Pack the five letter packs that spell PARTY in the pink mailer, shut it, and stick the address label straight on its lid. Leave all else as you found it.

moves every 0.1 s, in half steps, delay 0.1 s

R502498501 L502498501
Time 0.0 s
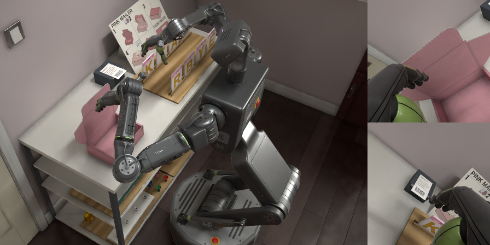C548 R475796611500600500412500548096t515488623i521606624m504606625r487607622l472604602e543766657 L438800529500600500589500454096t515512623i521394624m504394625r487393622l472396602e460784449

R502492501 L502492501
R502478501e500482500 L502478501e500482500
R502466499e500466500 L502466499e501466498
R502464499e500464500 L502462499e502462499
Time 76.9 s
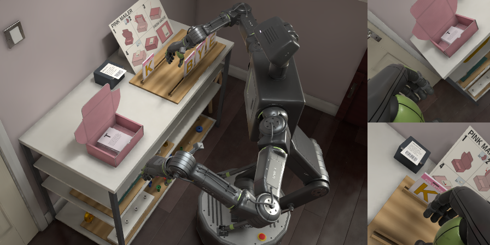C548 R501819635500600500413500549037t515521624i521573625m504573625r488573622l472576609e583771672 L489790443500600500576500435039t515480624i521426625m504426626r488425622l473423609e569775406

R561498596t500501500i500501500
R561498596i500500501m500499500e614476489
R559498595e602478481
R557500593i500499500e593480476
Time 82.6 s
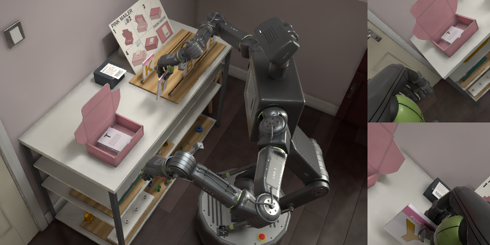C548 R485811590484599502405484527002t516538625i521556625m504554625r488553621l472551609e539780652 L489790443500600500576500435039t515480624i521426625m504426626r488425622l473423609e569775406

R494504396502484513500
R494504398502482513500t499511496m500495498
R494506398503482511500e444508424
R493506400503484511500
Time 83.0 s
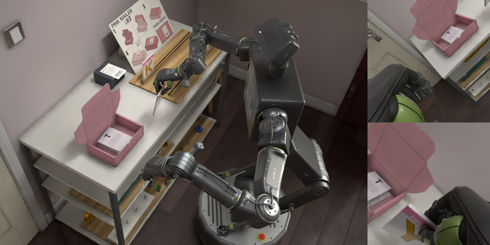C548 R483812566475597501404475514002t516537625i521555625m504554625r488553621l472551609e525784636 L489790443500600500576500435039t515480624i521426625m504426626r488425622l473423609e569775406

R493504400502484513500
R494506398500484513500
R494504398500484513500e467506417
R493504400503484511500e471498416
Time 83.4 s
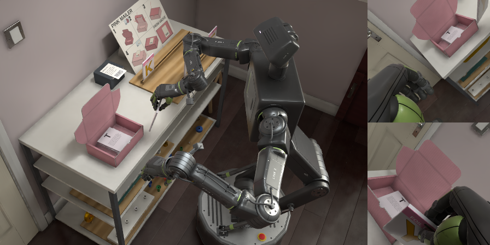C548 R481814543466594499406467502002t516537625i521555625m504553625r488552621l472551609e516786617 L489790443500600500576500435039t515480624i521426625m504426626r488425622l473423609e569775406

R493504400503484511500e477500418
R497502422501486511500m500496498r499500500e486502435
R500500465
R501498496
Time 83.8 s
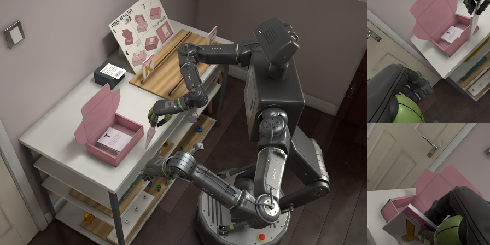C548 R480815525460592497409460493002t516537625i521555625m504553625r488553621l472551609e513786605 L489790443500600500576500435039t515480624i521426625m504426626r488425622l473423609e569775406

hold
hold
B501502498
B504508490
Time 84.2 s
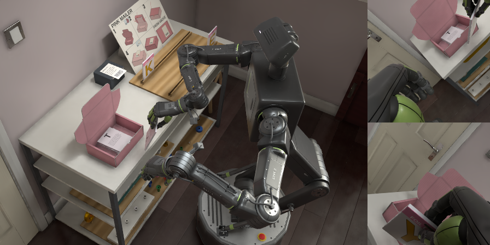C548 R480815524459591497409459492002t515537625i521555625m504553625r487553621l472551609e513786604 L489790443500600500576500435039t515480624i521426625m504426626r488425622l473423609e569775406

B509517479
B513527468
B518535458
B522541450
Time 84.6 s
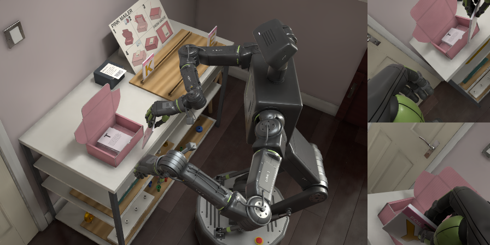C548 R475815525459591499409459499002t515537625i521555625m504553625r487553621l472551609e514786601 L478790444500600500571500430039t515480624i521426625m504426626r488425622l473423609e552775399

B525546444
B527550438
B529552434
B530553434
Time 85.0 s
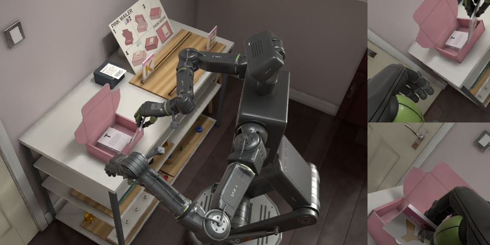C548 R462815526460591507410459515002t515537625i521555625m504553625r487553621l472551609e515786595 L451790446500600500558500418039t515480624i521426625m504426626r488425622l473423609e514775389

B530554433
B528552436
B527549440
B524544446
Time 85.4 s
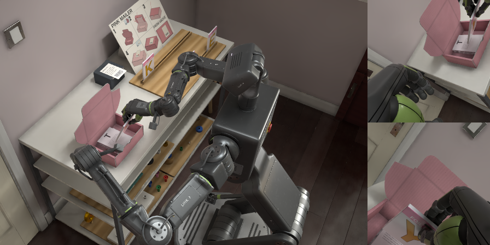C548 R450815531462591514414459531002t515537625i521555625m504553625r487553621l472551609e514786590 L425790453500600500542500409039t515480624i521426625m504426626r488425622l473423609e483775387

B520537454
B516530463
B511522473
B506513484
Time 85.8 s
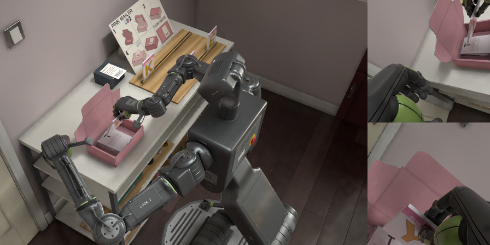C548 R440815537465591519420460544002t515537625i521555625m504553625r487553621l472551609e513786585 L403790464500600500528500404039t515480624i521426625m504426626r488425622l473423609e449775389

B502505493
hold
Rt498511496m500495497r501499500
hold
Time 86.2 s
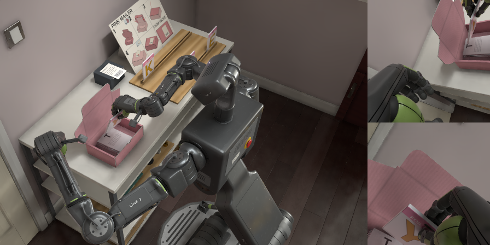C548 R440815538465591520421459545002t515537625i521555625m504553625r487553621l472551609e513786585 L402790466500600500526500403039t515480624i521426625m504426626r488425622l473423609e447775390

hold
R494514494508490507500
R490532491515482513500
R487548496515484513500
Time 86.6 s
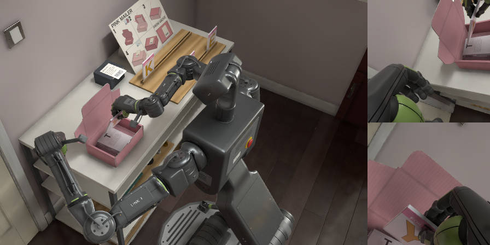C548 R438817537461589522420455539002t515536625i521554625m503553624r488552621l472551609e514788585 L401790465500600500526500403039t515480624i521426625m504426626r488425622l473423609e447775390

R482558505511490512500 L506494502
R480562511507494511500e506532494
R480558511505498510500t499509498i499495499m501497499e502526492
R488536507t500503499i500498499m500499499
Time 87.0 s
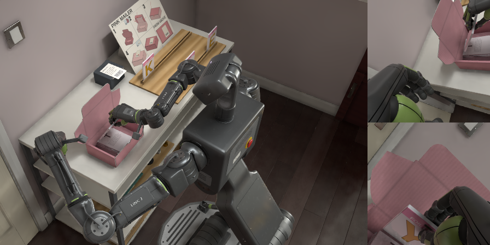C548 R434830538452584526422446530002t515536625i521554625m504553624r488552621l472551609e515794584 L402790466500600500526500403039t515480624i521426625m504426626r488425622l473423609e447775390

Rt500499500i500501500m500501500r500501500l500501500
R501496502t500497500i500503500m499503500r500504500l500504500
R503496503t500500499i500501500m500501500r500501500l500501500
R509506499493502489500t500499500i500502500m500502500r500502500l500502500
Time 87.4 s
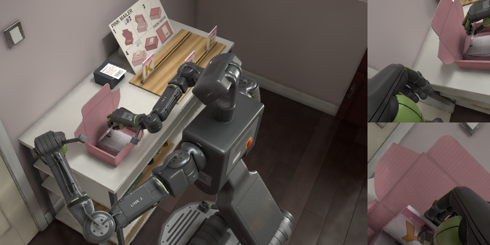C548 R432833538451583527423444530007t515534625i521556625m503555625r488554621l472553609e515795584 L402790466500600500526500403039t515480624i521426625m504426626r488425622l473423609e447775390

R515516492486506479500t500495500i500505500m500506500r500507500l500506500
R517520491484508476500t500490500i500511500m500512500r500514500l500516500
R517520491482508476500t500496500i500505500m500507501r500508500l500508500
R519520491483508474500t500492500i500510500m500511501r500510500l499513500e494500494
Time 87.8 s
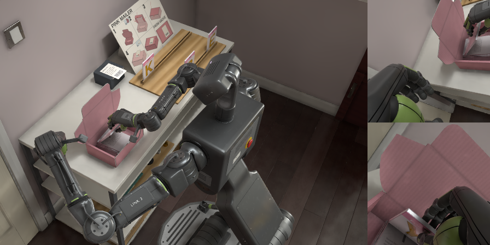C548 R435837537464591520417459538020t515528625i521563625m503563625r488564621l472563610e515796583 L402790466500600500526500403039t515480624i521426625m504426626r488425622l473423609e447775390

R519520491483508474500t500497500i500505500m501505500r500505500l500507500e494498494
R517520493484508476500t500492500i500509500m501509500r500509500l500511500
R517520493484506476500l501507500
R512512495490504486500m500504500
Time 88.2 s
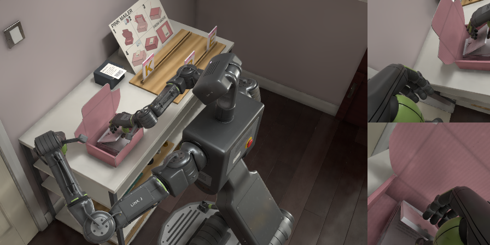C548 R440842535484598510414481547034t515522625i521572625m504572625r488572621l472574610e514797581 L402790466500600500526500403039t515480624i521426625m504426626r488425622l473423609e447775390

hold
R502498499500500500500
hold
R504490501501498498500 L503500503501504502500
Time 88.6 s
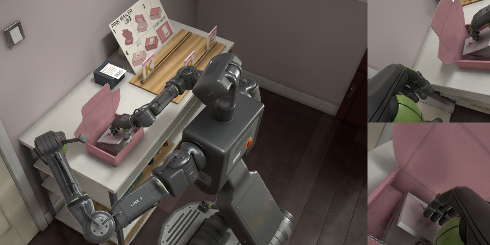C548 R440843534488599507414486548040t515519625i521574625m504574625r488575621l473576610e514797581 L402790466500600500526500403039t515480624i521426625m504426626r488425622l473423609e447775390

R510452509495496488500 L504506522510520514500
R518416518491490481500e503448526 L506512544519536527500
R527412542501470490500e530442551 L505516554524544532500
R539428564511452505500e574452579 L504518556525546535500
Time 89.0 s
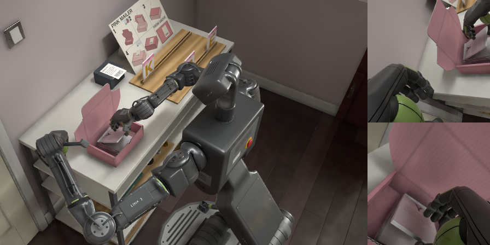C548 R443832536496600503410495543040t515519625i521574625m504574625r488575621l473576610e517789587 L401792472488599510507511401039t515480624i521426625m504426626r488425622l473423609e447777389

R545442579516442515500e603460586 L504518556525546535500
R544446580518438518500 L505518554526548533500
R539452577520438517500 L501522551522550532500
R532458573520438517500 L496524547518550531500
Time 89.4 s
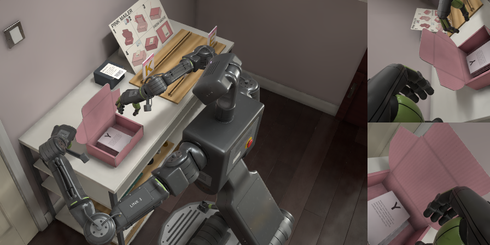C548 R451819554482598511402482499040t515519625i521574625m504574625r488575621l473576610e541781604 L401796485472589535467525409039t515480624i521426625m504426626r488425622l473423609e446782392

R521464567518438516500 L495526544515552527500
R513472560516440517500e578468518 L496526541509552526500
R506478550516446517500e553464510 L497522537506548523500
R501482544514452515500 L498518533504544520500
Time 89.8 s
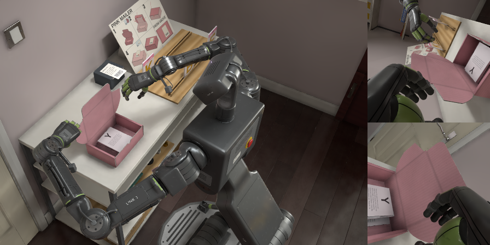C548 R454812568464593513415474454040t515519625i521574625m504574625r488575621l473576610e559774610 L399802495472580554431522431039t515480624i521426625m504426626r488425622l473423609e440790404

R499486537513456512500 L499520529503540518500
R497482537514456515500e506518500 L498516529503540518500
R499484537514454515500e497544497 L497518530503540518500
R500484540515452513500e485558493 L496520532505542518500
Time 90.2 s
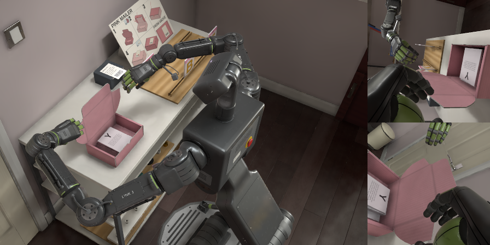C548 R453809576451587508438472427040t515519625i521574625m504574625r488575621l473576610e562777610 L398807502481575563411513457039t515480624i521426625m504426626r488425622l473423609e435794418

R499480546516444515500e469548491 L495522538506548523500
R494484546519438518500 L495524536504546520500
R486488538519436520500 L499512523502528513500
R477498520519436520500
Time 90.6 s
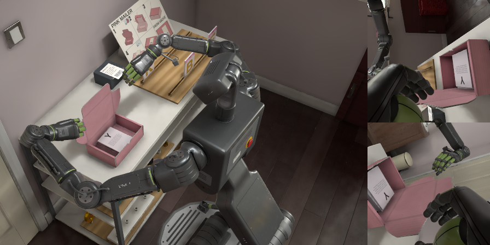C548 R451806585442581498471477407040t515519625i521574625m504574625r488575621l473576610e557784608 L397811509492571570401502486039t515480624i521426625m504426626r488425622l473423609e432793430

R468510503521436521500
R459518492523438520500
R455522490524438518500
R462518493518446516500 L501498498
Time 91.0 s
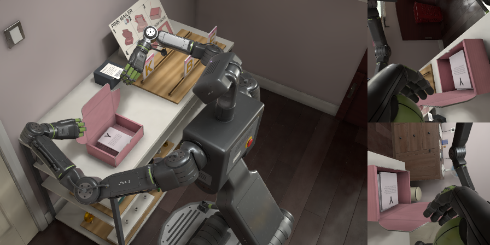C548 R444808586435573479520490403040t515519625i521574625m504574625r488575621l473576610e537785602 L398811510493570571401500490039t515480624i521426625m504426626r488425622l473423609e431793432

R481510494510470509500
hold
R506498502
R506496502502500501500
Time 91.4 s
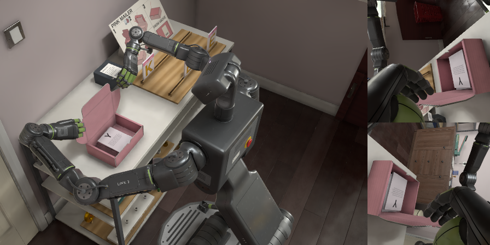C548 R439811585437571468544500410040t515519625i521574625m504574625r488575621l473576610e524782595 L397811510493570571401500489039t515480624i521426625m504426626r488425622l473423609e431793432

R502498501
hold
hold
hold
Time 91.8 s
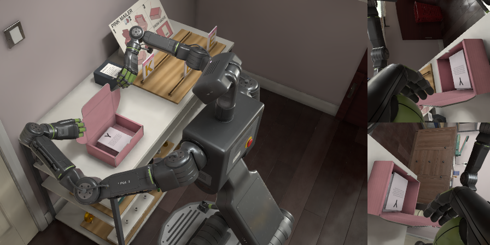C548 R439811585437571469544500410040t515519625i521574625m504574625r488575621l473576610e524781595 L397811510492571571401500489039t515480624i521426625m504426626r488425622l473423609e431793432

hold
L506496500
R505498497 L506494500
hold
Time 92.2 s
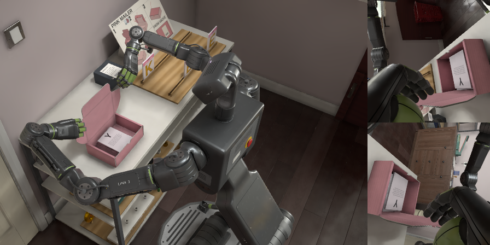C548 R439811585437571469544500410040t515519625i521574625m504574625r488575621l473576610e524781595 L398811510492571570401500489039t515480624i521426625m504426626r488425622l473423609e431793431

R504498499
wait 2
R496524486500502500500t500502500i500499500m500499500r500499500l500499500e497508497 L510520516t500496500i500502500m500502500r500502500l500502500
R488550471i499500500m499500500r500497500l500497500e494522492 L518544531t500492499i500504499m500503499r500503500l500503500
R484562464498502499500t501508499i500497500m500499500e491530487 L520554537498502499500t500497500i500502500m500502500r500503500
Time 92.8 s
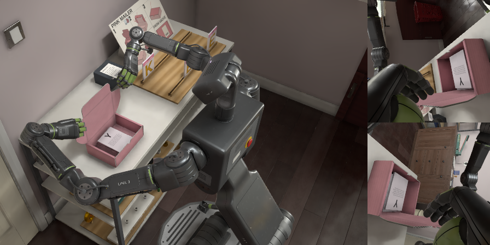C548 R438815583437571469544500410039t515520625i521574625m504574625r488574621l473576610e524784595 L399814512493571570401500489037t515479624i521427625m504427626r488426622l473424609e432795433

R485554466t500506500i500495500m500496500r500496500l500497500 L519548535t500492498i500505499m500503499r500507500l500507500
R494532479t500505500m500495500r500495500l500496500 L514526521t500498500i500503500m500505500r500505500l500505500
R502508492502500499500t500503500i500495500m500490500r500495500l500491500 L509508505498500501500i500509500r500505500l500505500
R505498497503500497500t500504500i500495500m500495500r500495500l500496500 L506498495496500501500t500500501i500502501m500504500r500505500l500505500
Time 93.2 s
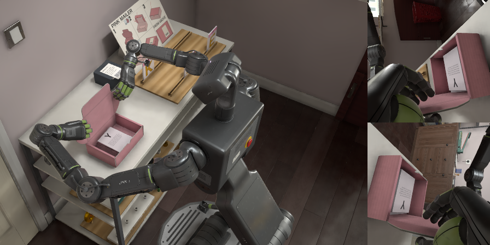C548 R435824577437571469543499410028t515526624i521569625m504570625r488569621l473572610e523788593 L402823518493571570400500490026t515472623i521432625m504431625r488432622l473430609e433798435

R507496496501500496500t500504500i500490500m500491500r500495500l500495500 L507496496496500499500t500493501i500508500m500509500r500505500l500505500
R507498496501500496500t500504500i500495500m500495500r500495500l500494500 L507496498494500498500t500492500i500504500m500504500r500505500l500505500
R507498496504500495500t500504500i500494500m500495500r500495500 L507498498494500500500t500496500i500505500m500505500r500505500l500505500
R507498496504500493500t500499500i500494500m500495500r500495500l500494500 L509498499492500500500t500503500i500504500m500505500r500501500l500501500
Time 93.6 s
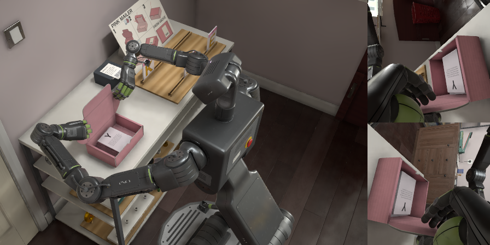C548 R436824577439574471543500410016t515530625i521561625m504561625r488563622l473564610e523787593 L402823518494574567400500490014t515468624i521439625m504438625r488437622l472435609e432798436

R510498495505502491500m500495500r500495500l500500499 L512498495490500499500i500504500l500499500
R510498495505500489500i500494500m500495500r500495500 L512498495490500499500i500505500m500505500
R510498495504500489500i500494500m500495500r500495500 L510498495489500501500t500501500i500505500m500505500r500499500
R511498493503500490500m500495500r500501500 L509498497489500501500i500505500m500505500
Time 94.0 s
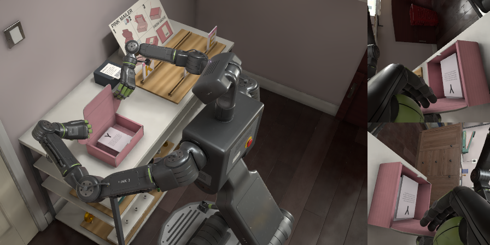C548 R437824576444579474543500410012t515528625i521555626m504555625r488558622l473562609e522786593 L404823517494579562400500490013t515472625i521444625m504444625r488438622l472435609e432797436

R510498495504500493500t501508498i500497498m500499499r500499499 L509496497490500499500i500505500m500505500
Rt501516496i499495497m500499498r500498499 L509496499t501492498i500502499m500500499r500501500l500501500
R505498497501504498500t502522494i499493496m501498498 L506498500498496499500t502485496i500504497m500501498r500502499e499496498
R507498492501520498500t502520494m501496498 L512498502500482500500t501486497i500503498e502502473
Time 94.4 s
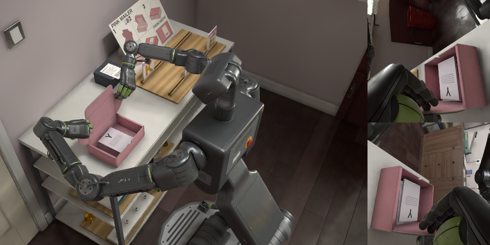C548 R439825575448582475543500410004t515532624i521549624m504553625r487558622l473563609e523785593 L405823516494582557401500490008t515471624i521449625m504447625r488438622l472436609e432796436

R507500483500536500500i500494498m501494498r501496498 L520496502500466500500t501490498m500503499l500501500
R508500480500542500500m500493497r501495498 L524496505500458500500t500491498i500502500m500505498
R506500479498544499500 L524496510502456501500t500489497i499502499l500501500
R503500478498546499500t501517494r500498499e544500522 L522498511502454501500t501486496i499503499m500505498l500501500
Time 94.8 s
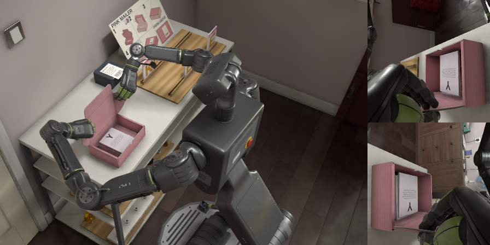C548 R440824573444582490518501402000t516534624i521547623m504552624r488556621l473563609e534789600 L408823516480582553406500465003t515467624i521452623m504447625r488439621l472437609e434798425

R501502477499546502500m500495498 L519498512501454498500t501484495i500503498r500501500l500501500
R500502479499544502500r500499500 L519498514501456498500t501484494i500504498m501505498l500501500
R500502479498544499500 L519498514500456500500t501483494i500506497m501506497l500501500
R496502480498544499500 L518498516502456501500t501485495r500501500l500501500
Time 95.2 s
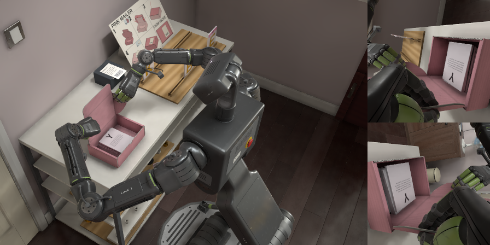C548 R440824569443582509485500401000t515535624i521547624m504552625r488556621l473563609e541787603 L411823518464583543423500436000t515465623i521452623m504448624r488440621l472438609e436798417

R494504479500544500500 L518498516502456501500i499507497m500506498l500501500
R493504481500546500500 L516498517500456500500m500505498l500501500
R491504483500546500500i499494497 L513498519500456500500i499507497r500501500l500501500
R490504484500544500500 L513496521500456500500t501484495l500501500
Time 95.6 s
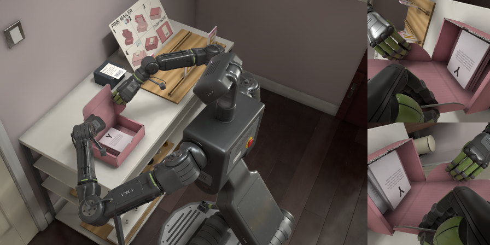C548 R439824566450582527453500412000t515535624i521547624m504552625r488555621l473563609e541783604 L413823521451582529448499415000t515465624i520452623m504449624r488441621l472439609e437799417

R492504485501542502500 L513498519503458503500
R505512485508526515500 L519504506510472516500i500509497m500505498r500501500l500501500
R522520484517510528500 L528512490517490528500
R530526484521502534500 L532518483519498533500
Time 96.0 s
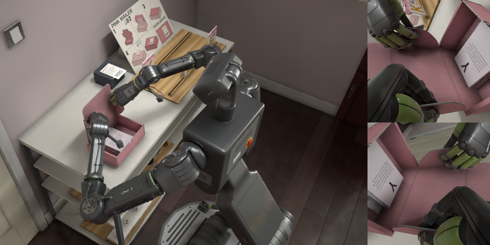C548 R439825562451577541434498425000t515535623i521547624m504551625r488555621l473563609e541788603 L416824522440577520470501405000t515465624i521452624m504449624r488442621l473440609e439803416

R530528484521500534500 L532522483521500534500
R525530487519500533500 L527524485521500534500
R522532488519500535500 L525526487521500536500
R522534490521502536500 L522530488521500536500
